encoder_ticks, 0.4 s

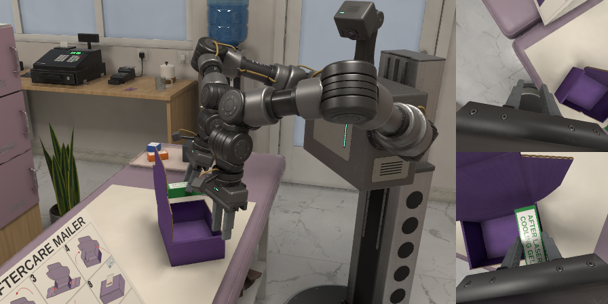R joints 111 13 -112 110 -69 -9 6, 552 -103 146, 37 -1 -93, -2 -100 0, 39. L joints 123 30 -125 102 -65 19 -7, 555 264 196, 9 0 -100, 25 -97 3, 34. Torso joints 588. Base. Camera 822 1138 736, -29 -89 -36, -95 30 1
3307,2195,768,3295,1260,1950,2118,39,3443,2393,628,3208,1304,2262,1967,34,588,0,0,2048

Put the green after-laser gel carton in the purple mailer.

3268,2018,791,3115,1247,1977,2128,31,3443,2394,628,3208,1304,2262,1967,34,588,0,0,2048
